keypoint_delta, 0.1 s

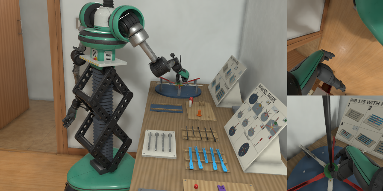R 297 585 2041, -10 86 50, 98 2 18, 23, tips 7 18 124, 15 70 126, 6 43 74, -10 40 66, -21 39 60. L -556 937 1981, -60 52 -62, 1 -76 -65, 96, tips 15 12 123, 21 -106 124, 4 -106 125, -13 -107 122, -28 -104 102. Base. Camera 1426, 1 33 94, 100 -4 0

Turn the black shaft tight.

R481501517506501502496500500t510506501i500500500m500500501r500499500l500500500 L500500501500500499500500499t500500500 B500500501
